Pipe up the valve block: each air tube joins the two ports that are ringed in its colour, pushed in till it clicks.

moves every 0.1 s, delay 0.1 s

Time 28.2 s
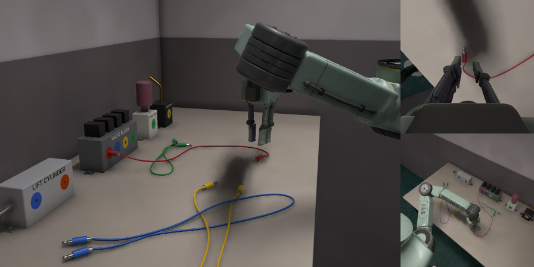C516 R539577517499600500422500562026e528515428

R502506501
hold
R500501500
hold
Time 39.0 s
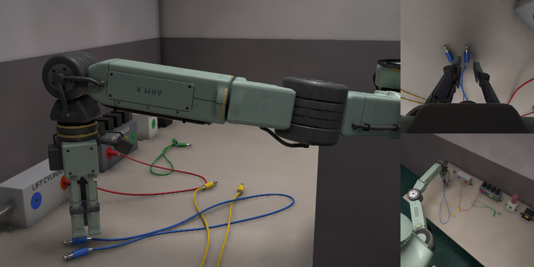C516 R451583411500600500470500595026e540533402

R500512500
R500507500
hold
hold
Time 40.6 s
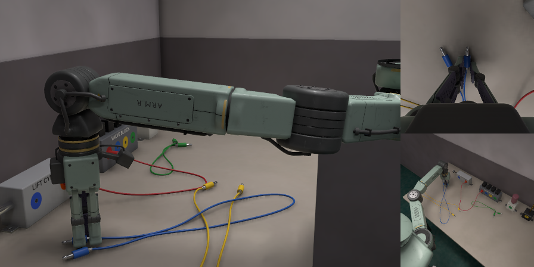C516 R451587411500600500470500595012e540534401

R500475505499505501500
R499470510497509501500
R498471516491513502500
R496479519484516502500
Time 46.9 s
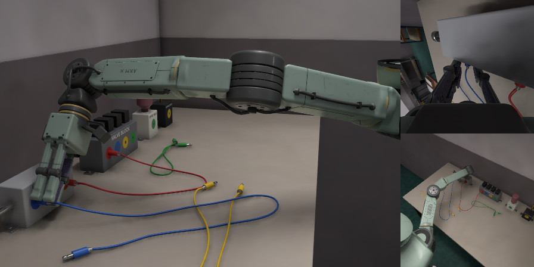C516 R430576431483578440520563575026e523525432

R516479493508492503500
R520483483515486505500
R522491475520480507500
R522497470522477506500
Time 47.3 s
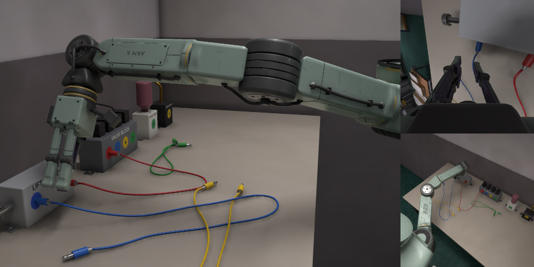C516 R439569424488588454499547588026e530520420

R520500469522476504500
R519503468522475503500
R519506469521475501500
R518512471519475499500
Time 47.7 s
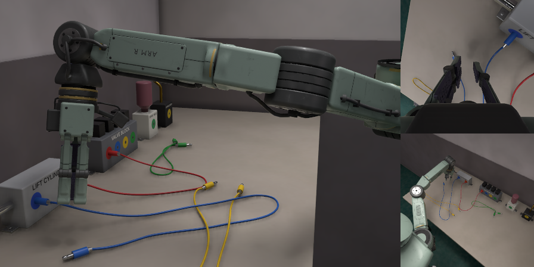C516 R448570410495598482462515591026e539523407

R515517476517478498500
R512519481512485498500
R508517488506492499500
R504512495502496499500
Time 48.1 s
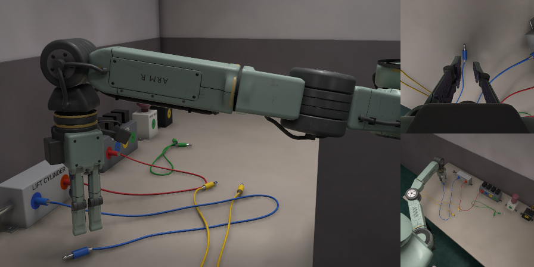C516 R453578402500600499441500581026e543530400

R501506499
R500503500
hold
hold
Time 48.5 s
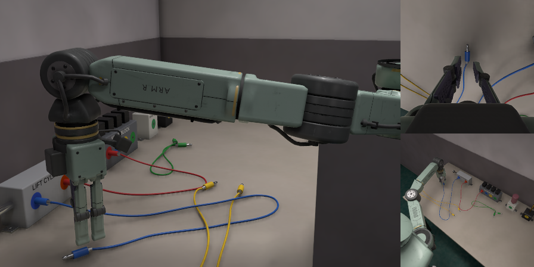C516 R453579402500600500440500580026e543530400

R500501500
R500505500
R500510500500501500500
R501514500
R501516500
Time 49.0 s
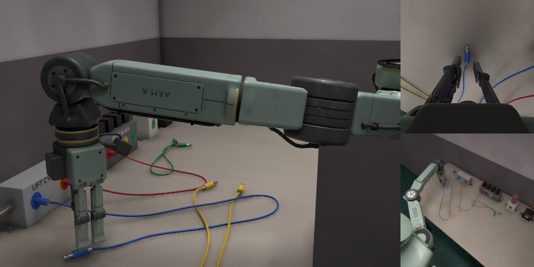C516 R453582402500600500441500581026e543532399

R500512500
R500507500
hold
hold
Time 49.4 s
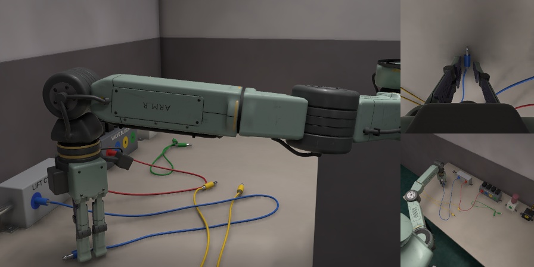C516 R453587402500600500441500581026e543534398

R500500500501500501474
hold
R500500500500500500500
hold
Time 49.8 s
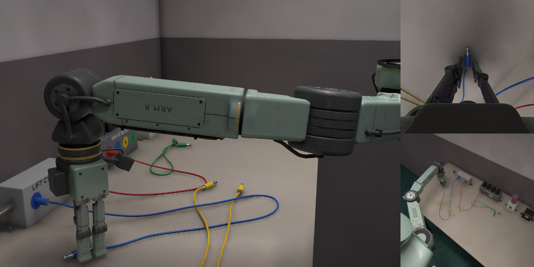C516 R453587402499600501441499581015e544534398

hold
hold
hold
hold
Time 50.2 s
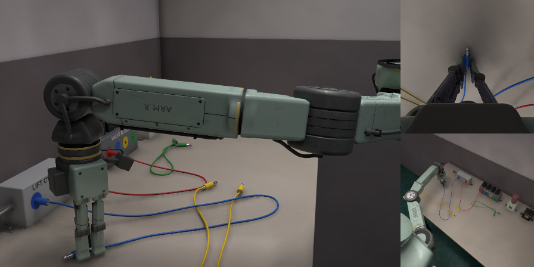C516 R453587402500600500441500581012e544534398

hold
hold
R500492501
R500484503500501500500
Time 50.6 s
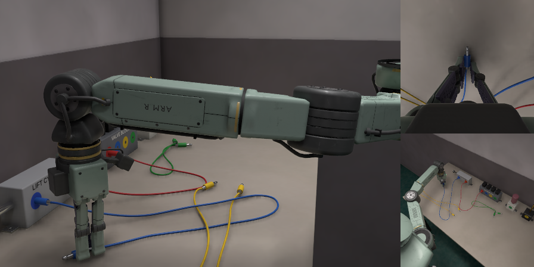C516 R453587402500600500441500581012e544534398

R503474510500504500500
R507467520500506500500
R511468532500509500500
R513476541500512499500
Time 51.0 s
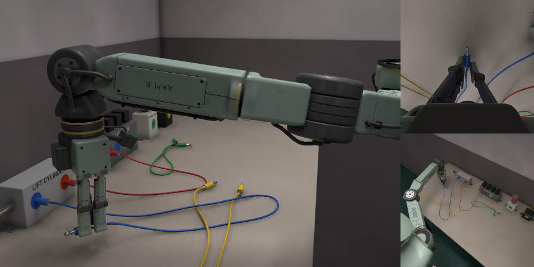C516 R455574408499600500447500585012e545527399

R515487548500513499500
R515495550500512499500
R515499550501512499500
R514500550501513500500
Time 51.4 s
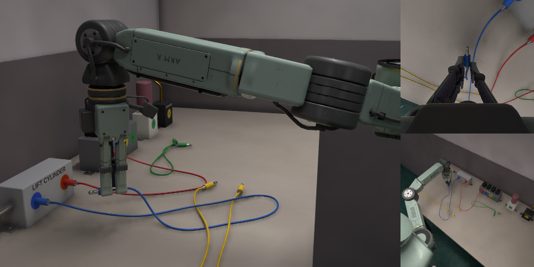C516 R462569429500600499464500593012e545524399

R513501549501513500500
R512500551501513499500
R511500550501512499500
R511500551500512500500
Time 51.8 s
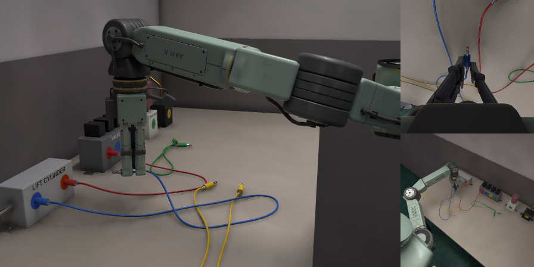C516 R467569451500600500483500599012e541524404

R509500552500513500500
R507500551501513500500
R505501552501513500500
R502500551500512500500
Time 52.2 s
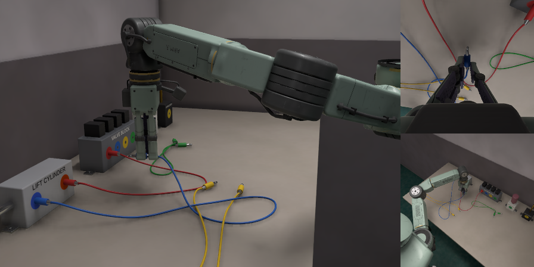C516 R471569474500600500502500600012e533524413

R497500551500512500500
R492503550500512500500
R486513545501511500500
R481521538501509501500
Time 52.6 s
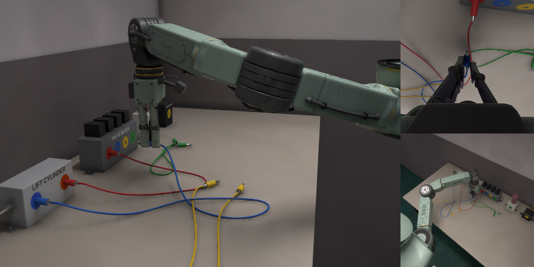C516 R468571496501600500521500598012e524525430

R478520526500505501500
R479513517
R485506508501500501500
R491501503
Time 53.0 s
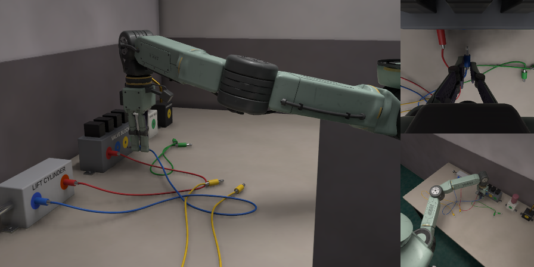C516 R460578507501600500527500596012e519529441

R495499500
hold
hold
R500500500
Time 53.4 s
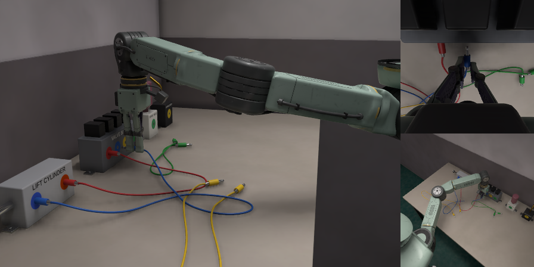C516 R458578507500600501527500596012e519529441

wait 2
R499500500
R496500500
R495500501
R495501501499500500500
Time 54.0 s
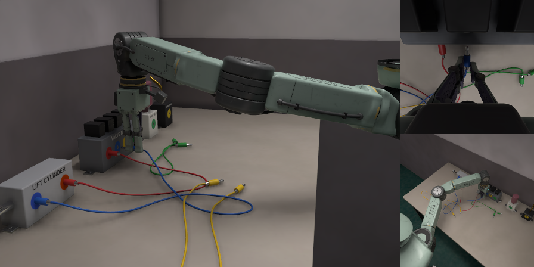C516 R457578507500600501527499596012e519529443

R495500501
R495500502
R495500502
R495500501
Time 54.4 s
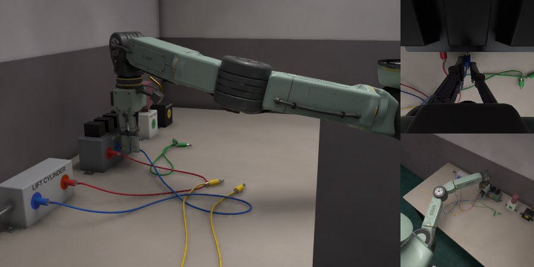C516 R455578508500600500527500596012e518529446

R494500501
R494500502
R493500502
R492500502501500502500
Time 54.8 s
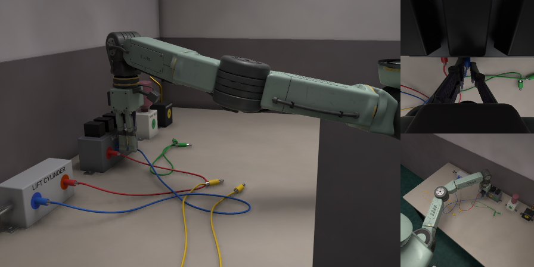C516 R453578508501600499527500596012e518529448

R492500502501500503500
R491500502501499504500
R489500502501499504500
R489500502
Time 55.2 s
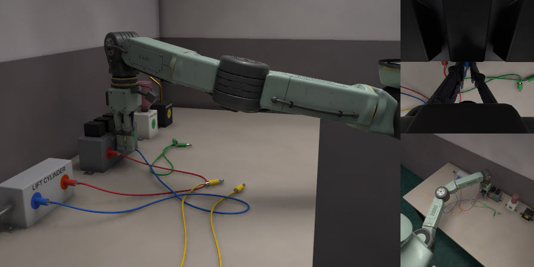C516 R452578509499600500527501596012e518529449

R490500502
hold
R492500502501500504500
hold
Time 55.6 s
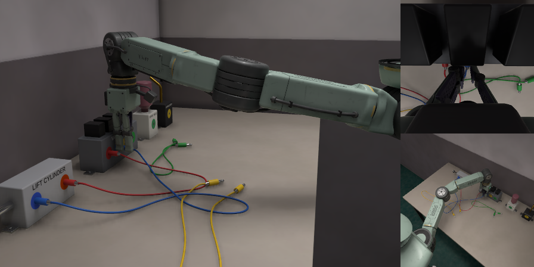C516 R451578509499600500527500596012e518529449

hold
R495500501501500502500
R497500500501500501500
R500500500500500500500
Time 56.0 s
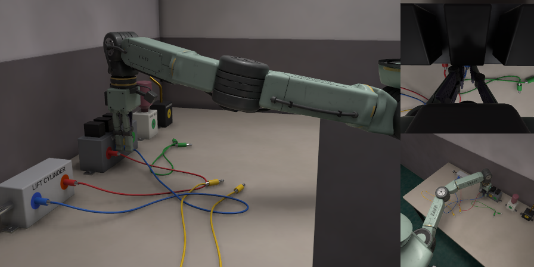C516 R451578509499600500527500596012e518529449

R501500500500500499500
R502500500
hold
hold
R500500500500500500500
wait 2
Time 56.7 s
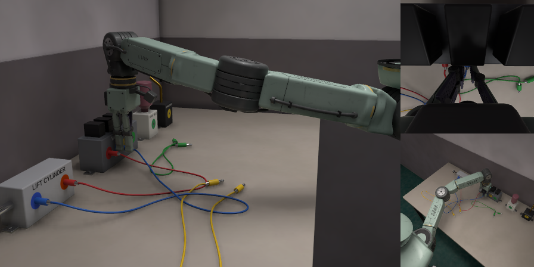C516 R451578509500600500527500596012e518529449

hold
R501500500500500500514
hold
hold
hold
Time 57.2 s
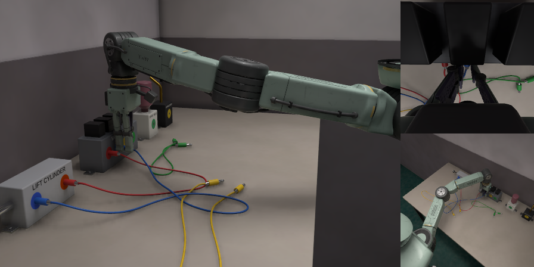C516 R451578509500600500527500596022e518529449

hold
hold
R500498500
R501493500500500499500
R505487500500498499500
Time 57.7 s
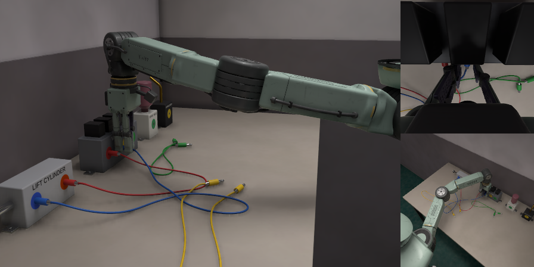C516 R451577509500600500527500596026e518529449

R510482502500493500500
R514482506499485500500
R517488513499475500500
R519494520500467500500
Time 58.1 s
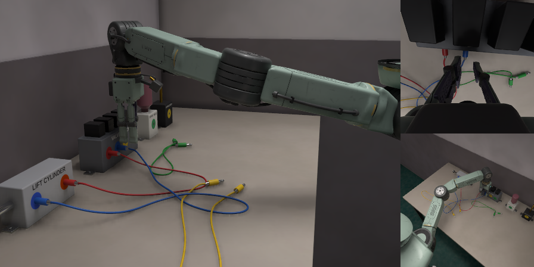C516 R456570511500600499510501600026e519524448

R518498522500465500500
R516500523500464500500
R516500526500463500500
R516500526501464500500
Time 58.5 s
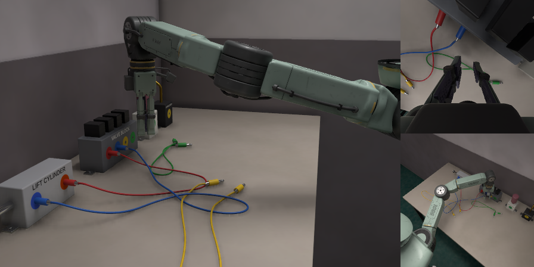C516 R464569521500600499457501590026e519522452

R515500525501464500500
R515500525500463500500
R514500525500464500500
R514501526500464500500
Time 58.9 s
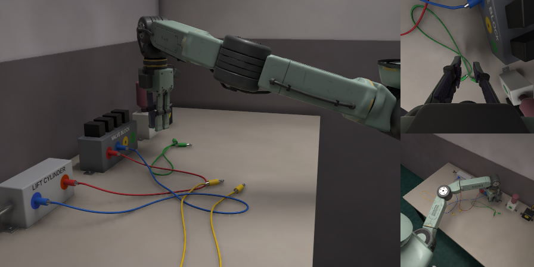C516 R471569532500600499416500554026e519520458

R515502525501463500500
R515506524501464500500
R514512523500465500500
R511517519500471500500
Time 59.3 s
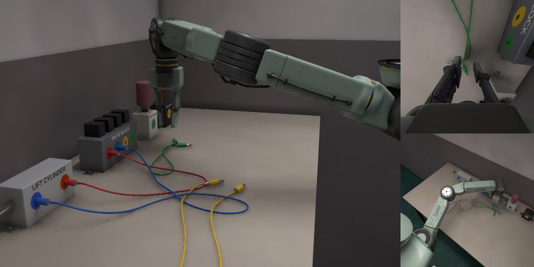C516 R477571543500600500400500502026e519519465

R509518513500481500500
R506515508501490500500
R503510504501496500500
R500506501
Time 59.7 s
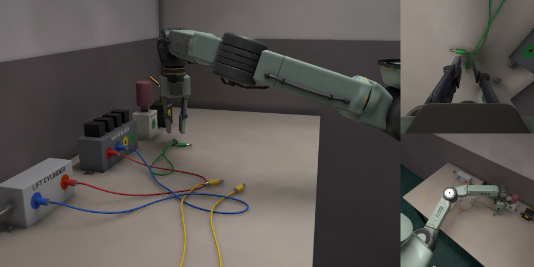C516 R480578549500600500403500477026e519521467

R500503500500500500500
hold
hold
R499500502500500500494
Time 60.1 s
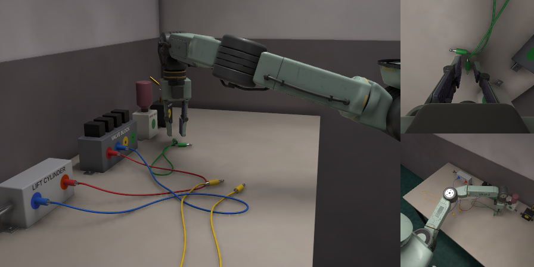C516 R480579549500600500403500476026e519521467

R498500504
R498503505
R498506504
R499510503
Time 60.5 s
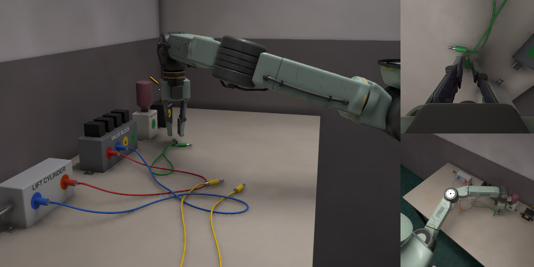C516 R480581551500600500403500476020e519522469

R500514501
R500514500
R500511499
R501505498
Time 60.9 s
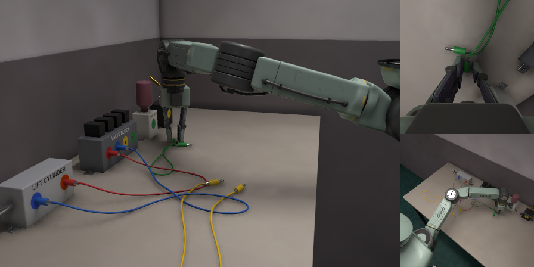C516 R480586551500600500403500476020e518525469

R501501496
R501500495
R501500495
R501500496
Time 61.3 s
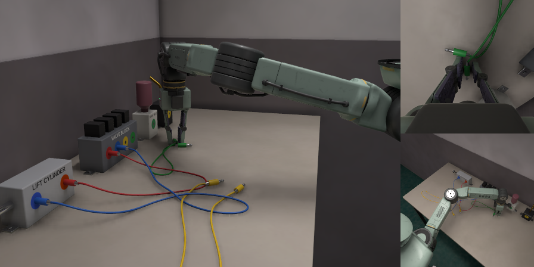C516 R480587549500600500403500476020e518525467

hold
hold
R500500500
hold
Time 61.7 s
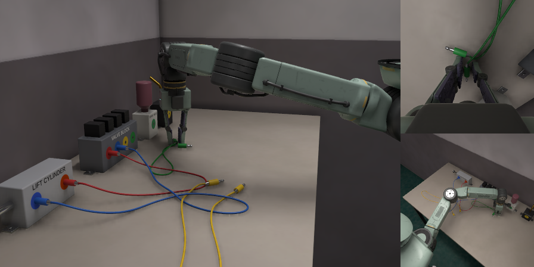C516 R480587548500600500403500476020e518524466

hold
R500500500500500500480
hold
hold
hold
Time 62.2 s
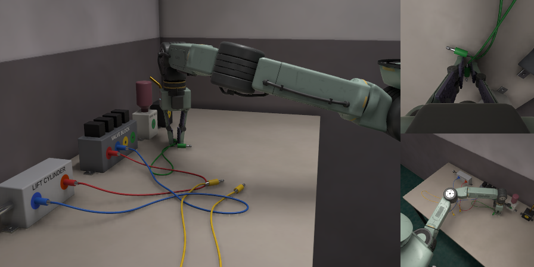C516 R480587548500600500403500476013e518524466

hold
hold
hold
hold
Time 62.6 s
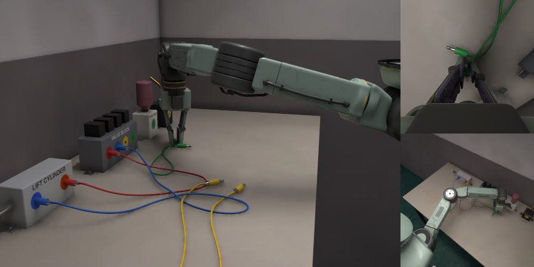C516 R480587548500600500403500476012e518524466

hold
R500493499
R500484498500498500500
R500473494500492500500
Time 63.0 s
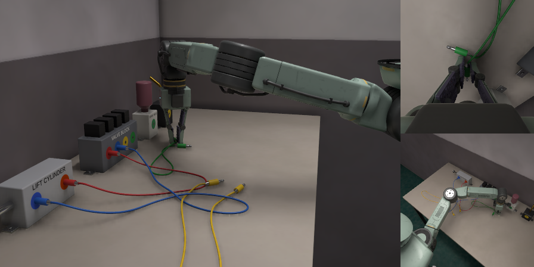C516 R480583548500600500403500475012e518523466

R499467489500484500500
R498469482500476500500
R497476476500470500500e505486481
R495489474500469499500e501498480
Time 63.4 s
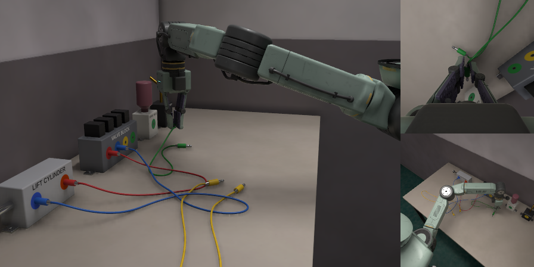C516 R480571541499600500417500444012e521516460

R491499474500469499500e501501480
R485509477499468500500e501501486
R481515482499469500500
R478517489500473500500
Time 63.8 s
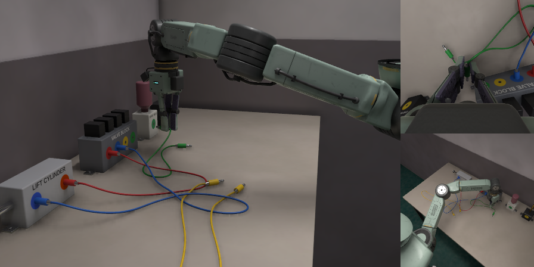C516 R474573531500600500452500412011e521517454

R477515495500478500500
R481509500500487501500
R485504502500494501500
R491501502
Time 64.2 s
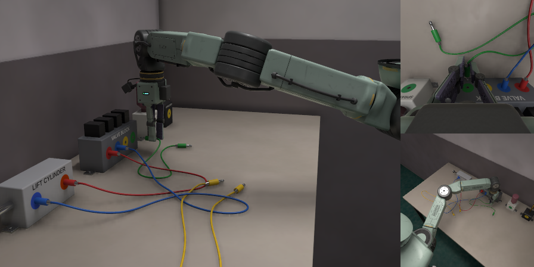C516 R465578530500600500473500404011e519520457

R495500501
hold
hold
R499500500
hold
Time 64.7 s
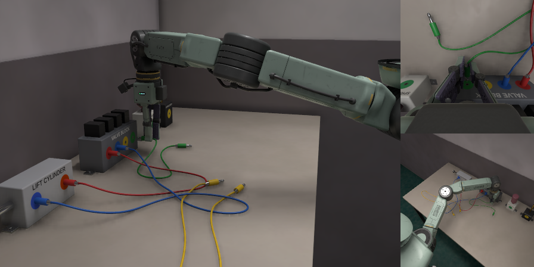C516 R464578530500600500473500404011e519520458

hold
hold
R499500501
R497500502
R496500502
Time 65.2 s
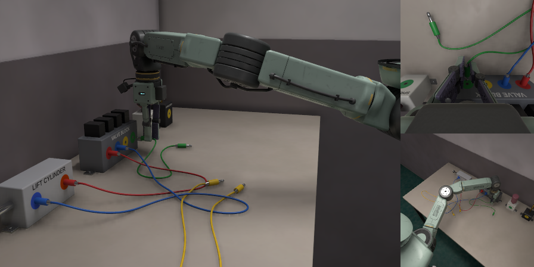C516 R463578530500600500473500404011e519520459

R495500502
R494500501
R495500502
R495500502
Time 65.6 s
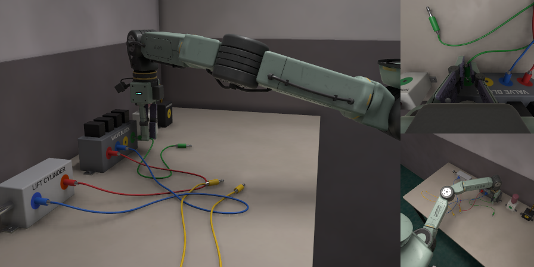C516 R461578531500600500473500404011e519521462

R494500502
R494500502
R494500502
R493501503
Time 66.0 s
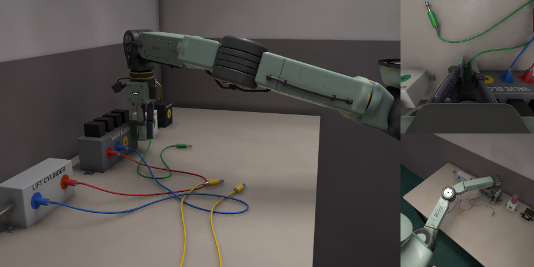C516 R459578531501600500473500404011e518522464

R492500502501500502500
R491500502501500503500
R489500502502500504500
R488500502502500505500
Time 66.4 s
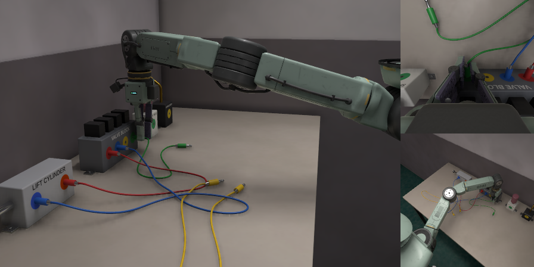C516 R458578532500600499473500404011e518522465

R488500503
R490499502
hold
hold
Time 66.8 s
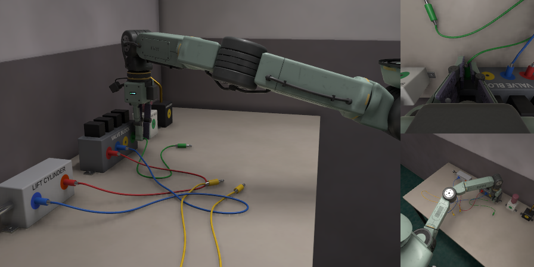C516 R457578532499600500473500404011e518522465

R494500501501499502500
R497500501500500500500
R500500500500500499500
R502500500500500499500
R503500500
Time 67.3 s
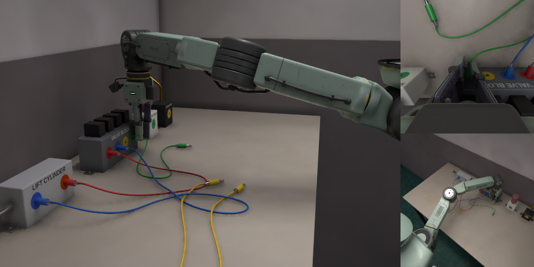C516 R457578532500600500473500404011e518522465

hold
hold
R500500500500500500500
hold
hold
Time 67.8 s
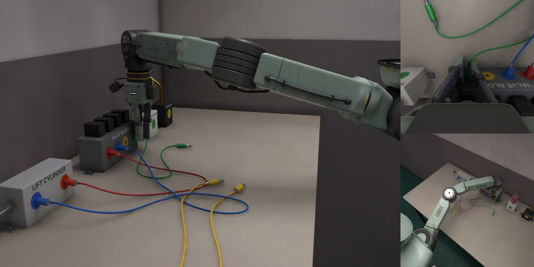C516 R457578532499600500473500404011e518522465

hold
R500500500
hold
hold
hold
R500500500500500500514
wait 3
